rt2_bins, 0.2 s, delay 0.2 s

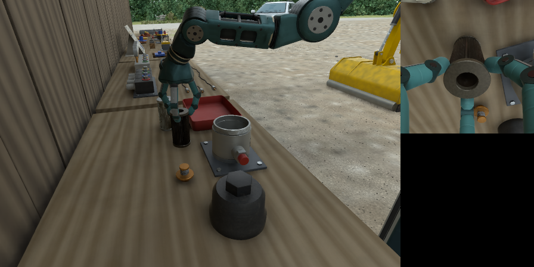R 487 309 105, 0 0 -100, -99 -12 0, 49, tips 0 -33 152, 28 16 152, -28 16 152. Base. Camera 13 728 364, 60 -65 -47, -74 -67 -3

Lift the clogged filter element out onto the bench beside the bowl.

0 128 128 128 128 128 129 169 128 123 130 137 132 130 119 131 130 128 128 128
